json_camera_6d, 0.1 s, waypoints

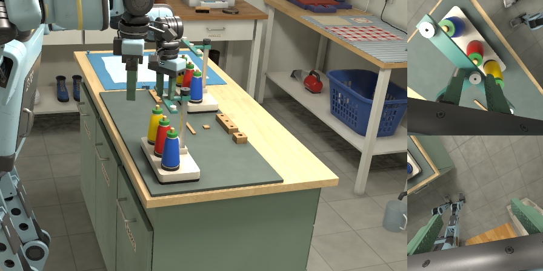R -168 -117 1407, -8 90 42, 7 43 -90, 110. L -118 -129 1853, -7 90 43, -81 -30 50, 33. Base. Camera 936, 8 -90 -42
{"right": {"position": [-0.168, -0.117, 1.407], "rotation": [0.995, 0.041, 0.096, 0.069, 0.428, -0.901], "gripper": 0.110}, "left": {"position": [-0.118, -0.129, 1.853], "rotation": [-0.580, 0.313, -0.752, -0.812, -0.301, 0.501], "gripper": 0.033}, "base": [0.000, 0.000, 0.000]}

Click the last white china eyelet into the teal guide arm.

{"right": {"position": [-0.168, -0.117, 1.407], "rotation": [0.995, 0.041, 0.094, 0.068, 0.429, -0.901], "gripper": 0.110}, "left": {"position": [-0.118, -0.128, 1.853], "rotation": [-0.586, 0.310, -0.748, -0.807, -0.305, 0.506], "gripper": 0.033}, "base": [0.001, -0.001, 0.000]}
